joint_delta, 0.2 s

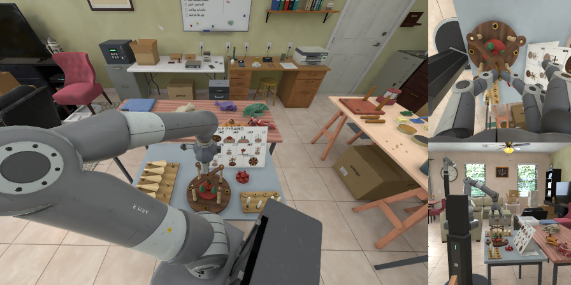R joints -38 37 -113 139 23 69 -53, 229 -287 272, 4 -10 -99, 38 -92 10, 1, tips 0 -13 175, 30 94 176, 0 11 178, -30 94 176. Torso joints 750. Base. Head -61 44. Camera -20 85 863, 35 -62 -70, -87 -49 0

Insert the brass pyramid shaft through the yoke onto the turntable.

R507498514508516482500499t500524488i500500500m500462477r500500500 B500500500
